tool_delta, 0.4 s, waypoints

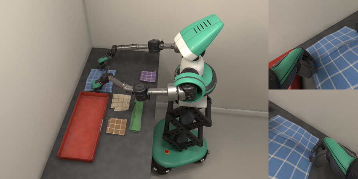R -273 1366 1490, -1 98 -18, -100 1 10, 1, tips 16 35 122, 17 59 123, 7 43 70, -10 40 62, -21 39 56. L -290 1366 1267, 3 99 17, 99 -1 -11, 4, tips 16 -33 123, 16 -62 124, 7 -43 68, -10 -40 60, -21 -40 54. Base. Camera 2229, 0 74 68, 100 0 0

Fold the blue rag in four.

R500500501500500500521t499487502i498514502m500500505r500500503l500500503 L499500502500500500504t499502500i499498501m500499502r500499502l500500502 B500500500
